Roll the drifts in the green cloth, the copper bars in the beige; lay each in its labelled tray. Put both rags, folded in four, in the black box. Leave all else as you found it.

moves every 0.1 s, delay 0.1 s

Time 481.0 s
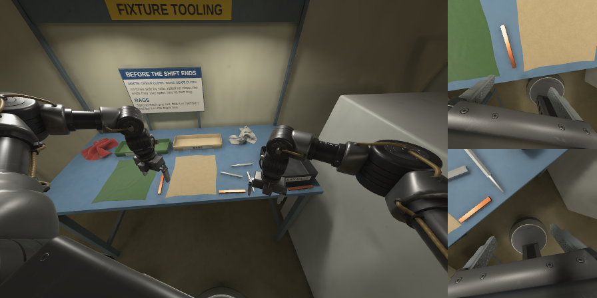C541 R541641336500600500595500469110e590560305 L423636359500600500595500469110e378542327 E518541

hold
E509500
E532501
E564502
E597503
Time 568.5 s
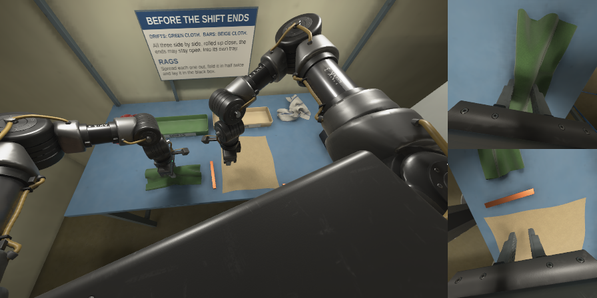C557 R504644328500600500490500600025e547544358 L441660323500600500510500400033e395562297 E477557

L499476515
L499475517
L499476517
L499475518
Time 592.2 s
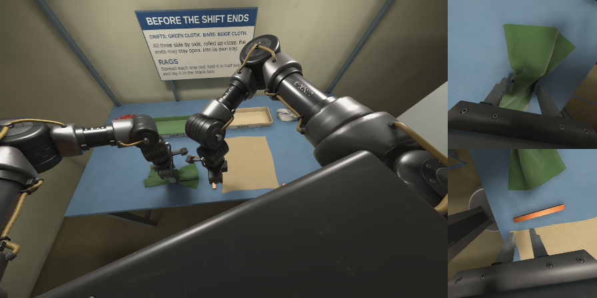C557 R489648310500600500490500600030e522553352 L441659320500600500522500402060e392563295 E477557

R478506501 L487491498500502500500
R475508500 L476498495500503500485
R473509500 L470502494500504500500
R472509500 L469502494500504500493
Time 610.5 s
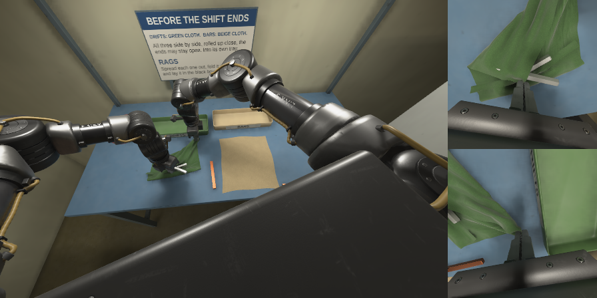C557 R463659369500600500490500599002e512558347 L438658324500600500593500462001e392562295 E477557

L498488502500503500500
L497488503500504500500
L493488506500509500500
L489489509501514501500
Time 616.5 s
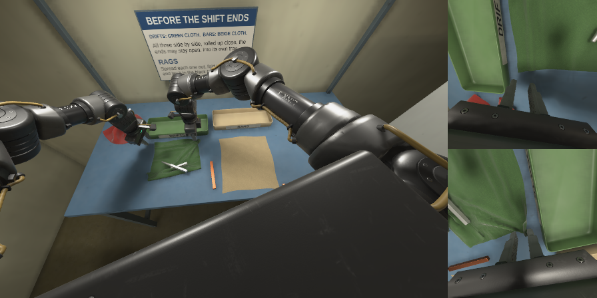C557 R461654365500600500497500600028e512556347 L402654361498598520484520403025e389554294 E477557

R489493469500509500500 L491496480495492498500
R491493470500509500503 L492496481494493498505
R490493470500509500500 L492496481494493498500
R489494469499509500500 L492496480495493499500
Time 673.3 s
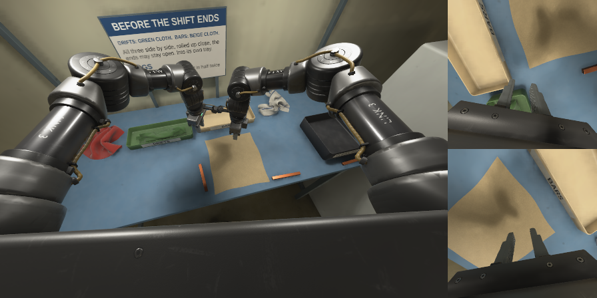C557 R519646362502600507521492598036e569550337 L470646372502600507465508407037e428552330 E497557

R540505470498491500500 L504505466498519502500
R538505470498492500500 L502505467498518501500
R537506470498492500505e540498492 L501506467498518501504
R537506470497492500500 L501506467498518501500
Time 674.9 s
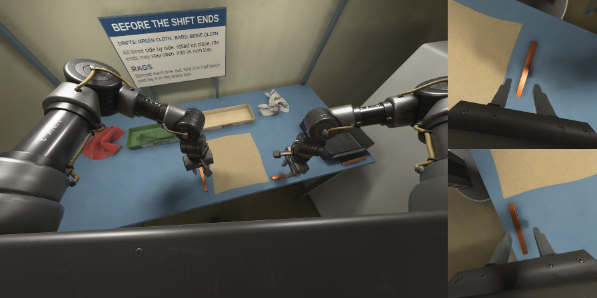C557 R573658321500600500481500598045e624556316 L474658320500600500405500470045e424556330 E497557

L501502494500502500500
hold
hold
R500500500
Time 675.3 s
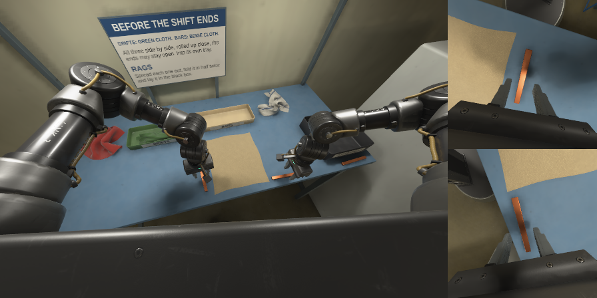C557 R574658320500600500481500598045e625556315 L475658318500600500404500472045e425557330 E497557

hold
L501500500
L501500501
hold
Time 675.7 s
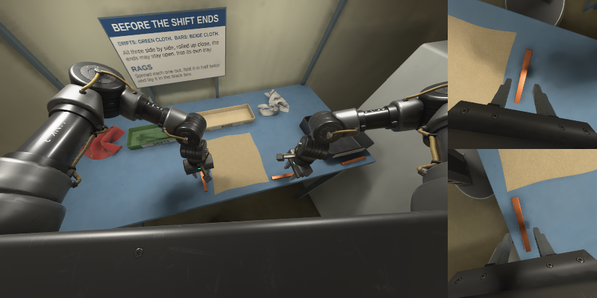C557 R574658320500600500481500598045e625556315 L475658319500600500404500472045e424557330 E497557

hold
hold
R499506499500500500496 L500506499500500500497
R499511499500500500492 L500511500500499500493
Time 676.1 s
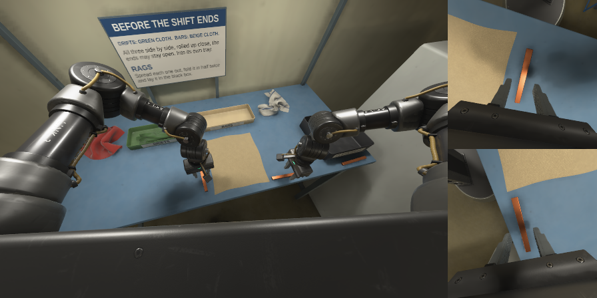C557 R573659320500600500481500598045e625557315 L475659319500600500404500472045e425557330 E497557

R498514500e496507503 L500514500
R498514501500500500489 L500514500500499500496
R499514500 L500514500
R499512499 L500513500
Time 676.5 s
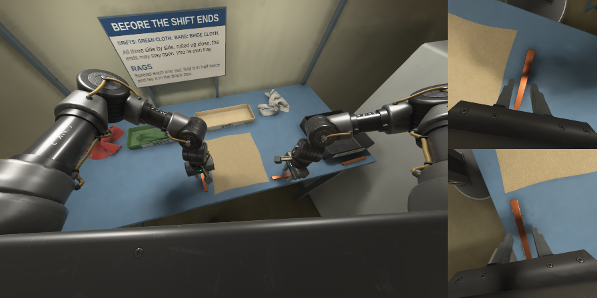C557 R573665320500600500481500598034e623560316 L475664318500600500404500471034e425562329 E497557

R499507500 L500508500
R499503500 L500503500
hold
R500500499500499500489 L500500499500500500489
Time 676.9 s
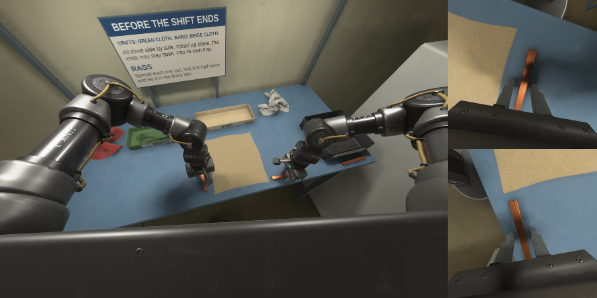C557 R573667320500600500481500598034e623562316 L475666319500600500404500471034e425563329 E497557

R500500500
L500500500
hold
R500500500500500500488 L500501500500499500489
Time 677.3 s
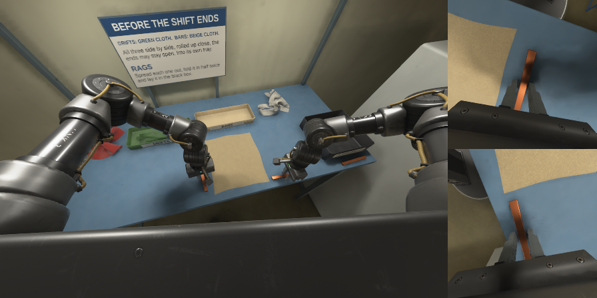C557 R573667320500600500480500598023e622562316 L475666319500600500404500471023e425563329 E497557

hold
L500500500
R500500499500500500493 L500500500500500500493
R500500499500500500493 L500500500500500500493
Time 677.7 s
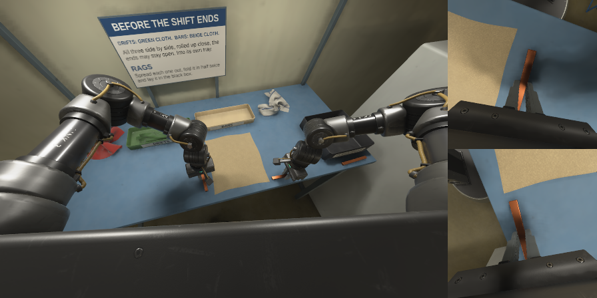C557 R573667320500600500480500598013e623562316 L475666319499600500405500470014e425563329 E497557

R500500500500500500493 L500500500500500500493
hold
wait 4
R500493501 L502493501500497499500
R500486502 L503486502500494500500e501488502
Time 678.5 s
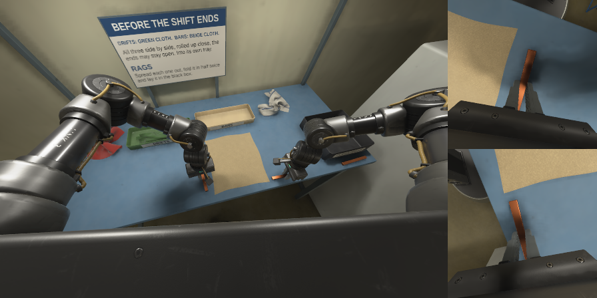C557 R573666320500600500480500598013e623561316 L475665319500600500405500468013e425563329 E497557

R500483503 L504483503500493500500e503483503
R501483504 L505483504500492500500e504486502
R501489508 L509489507500488500500
R499495512500499500500 L513495511500483500500
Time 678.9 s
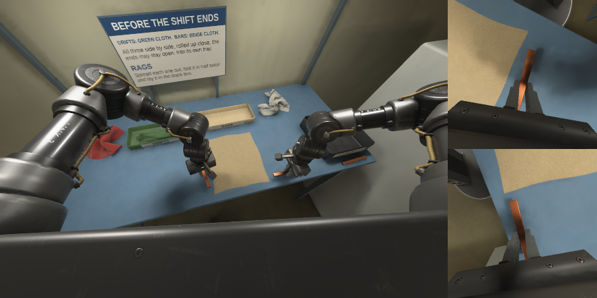C557 R573659322500600500480500598013e624556316 L478659321500600500410500456013e427558330 E497557

R498499514 L515500513500481500500
R498498515 L516499514500481500500
R498498515 L515499513500482500500
R498498514501499500500 L516499512501482500500
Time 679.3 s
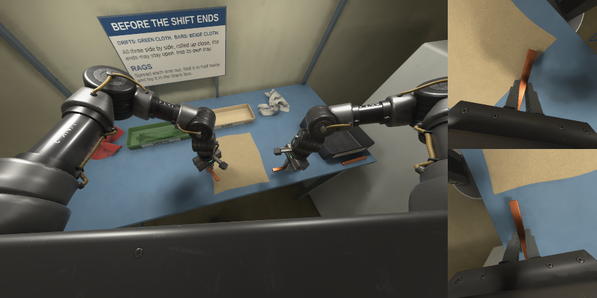C557 R572658328500600500479500598013e622555317 L484658326500600500426500433013e432559330 E497557

R498499514 L515499512501481500500
R498499514e494495505 L515499513500481500500
R499498515500499500500 L515499513500482500500
R499498515 L515499513500482500500
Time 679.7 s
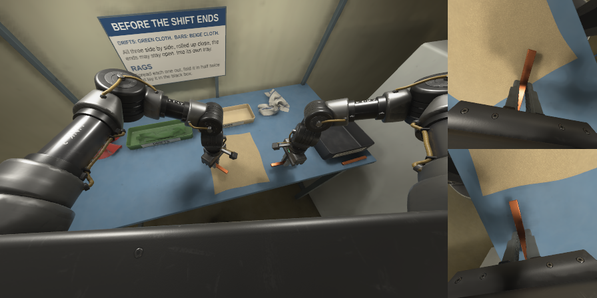C557 R572658335500600500478500598013e619554319 L491658332500600500447500415013e438561330 E497557

R498498514 L516499513500481500500
R498498514 L516499513500481499500
R498498514500499500500 L515499512501481500500
R498499514 L515499512501482500500
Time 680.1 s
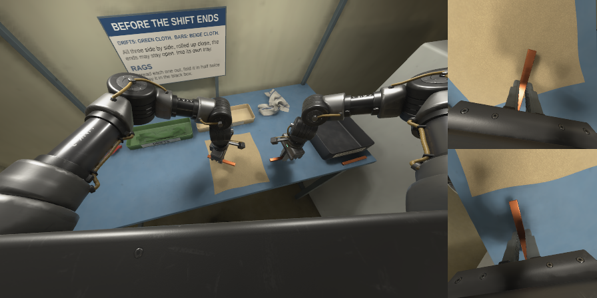C557 R571657341500600500477500597013e617553321 L497658338500600500473500404013e444563329 E497557

R498498515 L516499513500482500500
R498498515 L516499513500481500500e519501497
R498498514500499500500 L515499513501481500500e519500497
R498498513 L515499513501482500500
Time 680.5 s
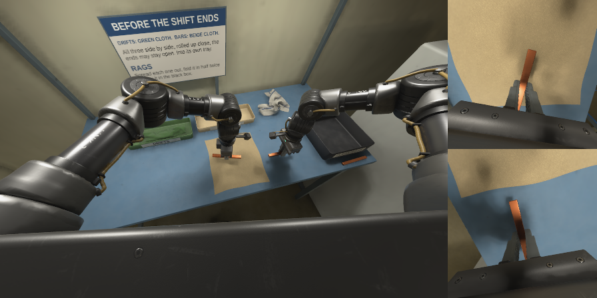C557 R570657347500600500476500597013e614553323 L504658343500600500500500400013e451564327 E497557

R499499508 L513503511500485500500
L512507509500489500500
L511508507500491499500
R500499499 L511508507501492499500
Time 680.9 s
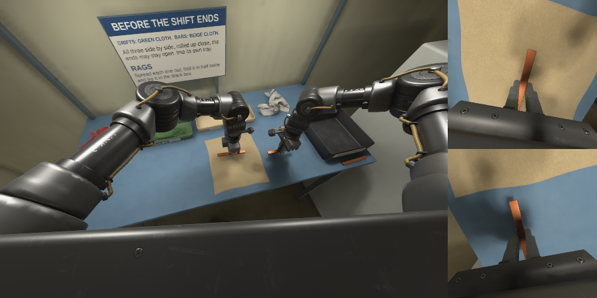C557 R570657349500600500476500597013e613553323 L510660348500600500519500402013e459567325 E497557

L506509505501495500500
L502510501
L500509500500499500500
L500509500
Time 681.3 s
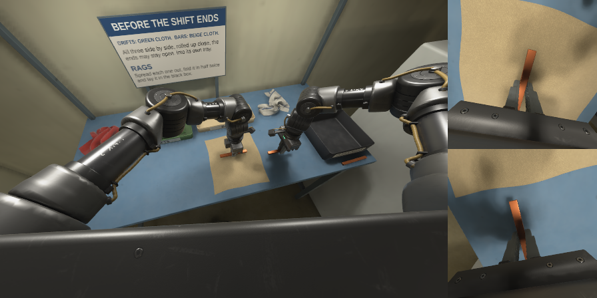C557 R570657349500600500476500597013e613553323 L511664349500600500524500403013e462570324 E497557

hold
L499502499
hold
hold
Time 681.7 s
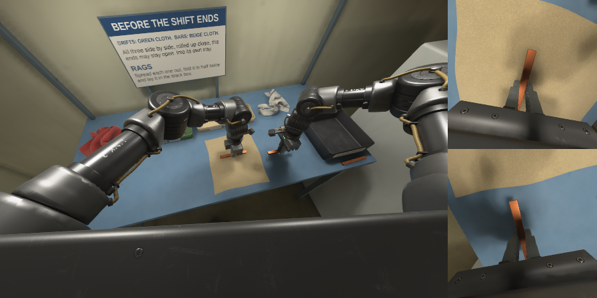C557 R570657349500600500476500597013e613553323 L511666349500600500524500403013e463571323 E497557

L500499500
hold
L500499500500500500507
hold
L500500499500500500510
L500500499500500500508
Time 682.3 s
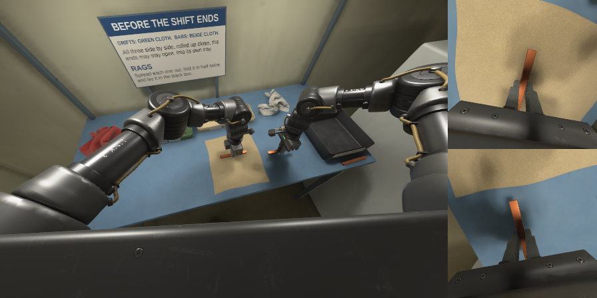C557 R570657349500600500476500597013e613553323 L511666349500600500524500403020e463571323 E497557

hold
hold
hold
hold
L499497500
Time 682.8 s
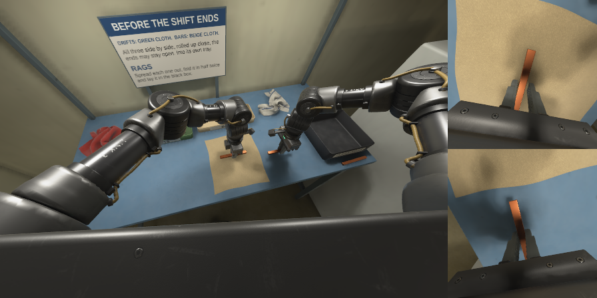C557 R570657349500600500476500597013e613553323 L511666349500600500524500403022e463571323 E497557

L499490499
L498486499
L498485500
L498488500
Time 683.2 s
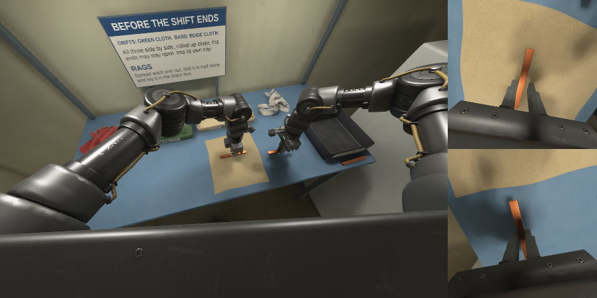C557 R570657349500600500476500597013e613553323 L511660349500600500524500403022e461568325 E497557

L499494500
hold
hold
L500500499
hold
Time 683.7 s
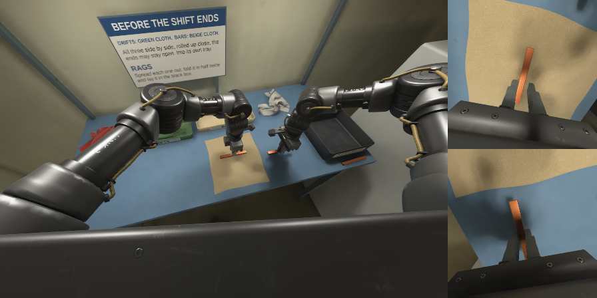C557 R570657349500600500476500597013e613553323 L511659349500600500524500403022e460566325 E497557

hold
hold
R488500499 L484498489
R475500498 L469495478e458494511
R468499497 L460493473e452487511
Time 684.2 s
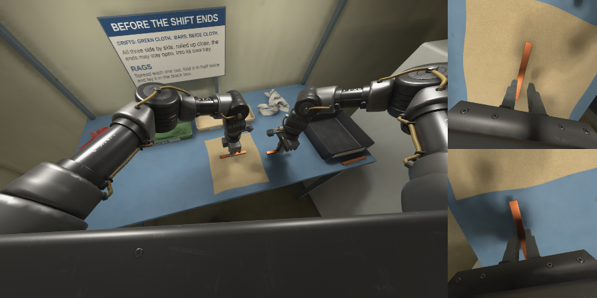C557 R564657349499600500476500597013e609554325 L504658344500600500524500403022e450566327 E497557

R467498497 L458493472500500500503e456486508
R469499497 L461493471e458487505
R471500497 L462493471e461485503
R472500497 L462493472e462487501
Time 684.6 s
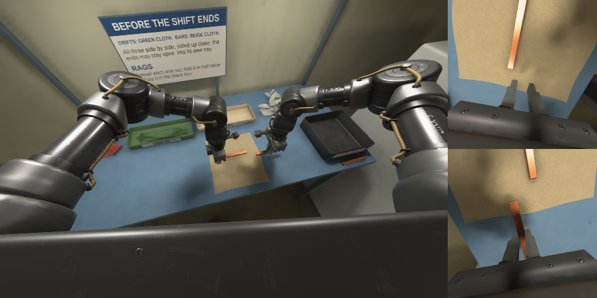C557 R552657348500600500476500597013e600555330 L488655333500600501524501403025e434560330 E497557

R471500497 L462493473499500500500e462492499
R470500497 L461494472e462496497
R469499497 L463494473e466496496
R469501496 L472496474e477498496
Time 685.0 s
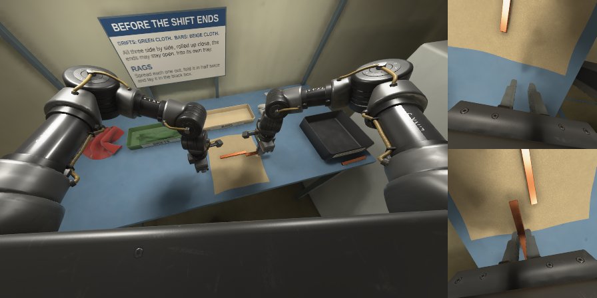C557 R540657347500600500476500597013e590556333 L473652321500600501524500403025e419557329 E497557

R469503494 L480498474e484500497
R469503494 L486500476e490501498
R468504494 L486501476e493501498
R467503494 L486500477e495497499
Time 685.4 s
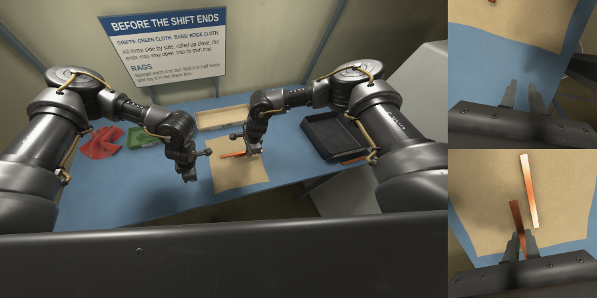C557 R526658344500600500476500597013e577558336 L465651311500600500524500403025e412557328 E497557

R468504494 L486500478e497493500
R476504495 L492500486e501492501
R485505496
R491506497 L501501499
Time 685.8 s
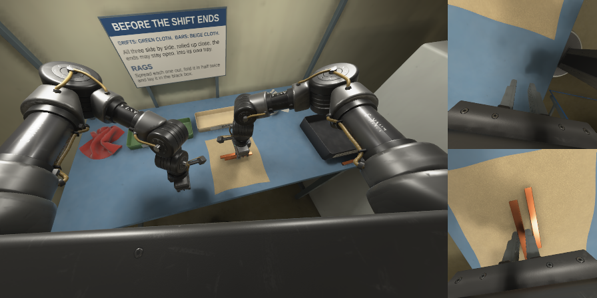C557 R516660342500600500476500597013e568561336 L461651305500600500524500403025e413555328 E497557

R492506498
R494506499
R497506499
R500506499 L500500500
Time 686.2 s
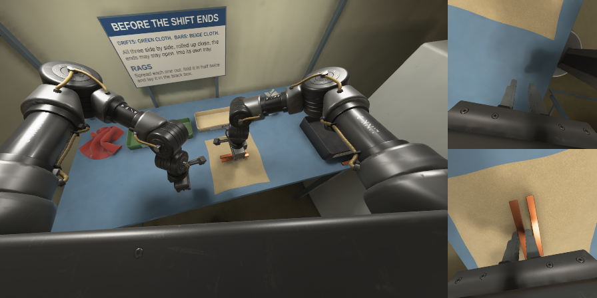C557 R513663342500600500476500597013e566563336 L461651304500600500524500403025e413555328 E497557

R501506500
R501506500
R500506500
hold
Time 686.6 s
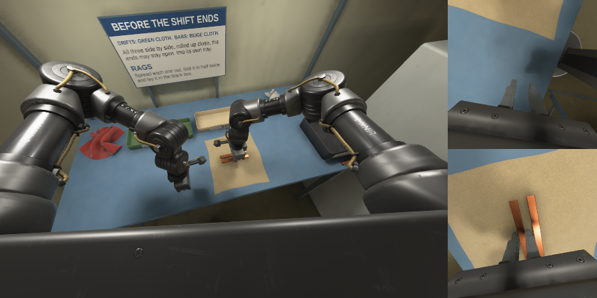C557 R513666342500600500476500597013e565565336 L461651305500600500524500403025e412555328 E497557

hold
R500500500
hold
hold
hold
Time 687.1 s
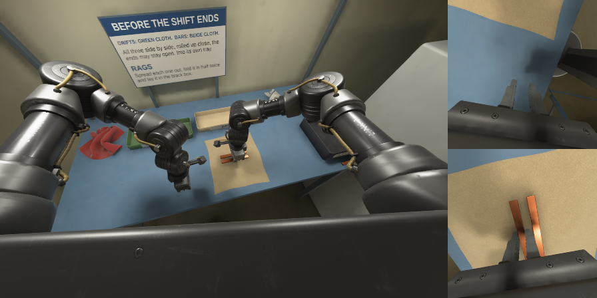C557 R513666342500600500476500597013e565565336 L461651305500600500524500403025e412555328 E497557

R500499499500500500504
hold
R500500499500500500510
R500501499500500500505
hold
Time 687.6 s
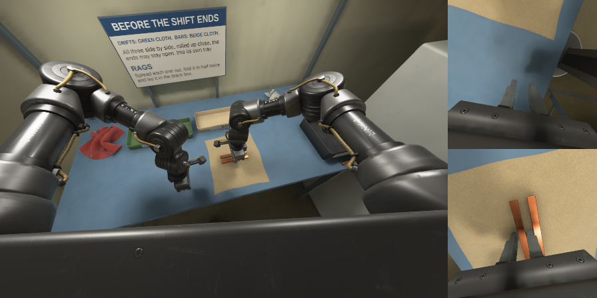C557 R513666342500600500476500597023e565565336 L461651305500600500524500403025e412555328 E497557

hold
hold
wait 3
R501496500
R502490500
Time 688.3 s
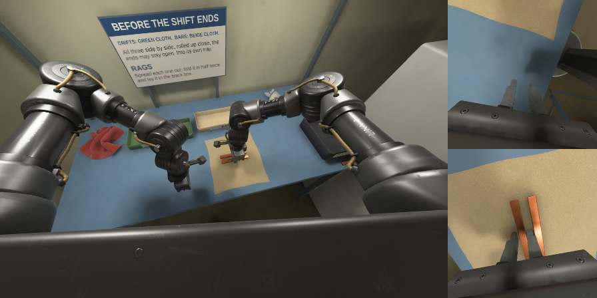C557 R513666341500600500476500597018e565565336 L461651305500600500524500403025e412555328 E497557

R502486500e503487502
R502485500e503486502
R501488500e503490501
Re500494501
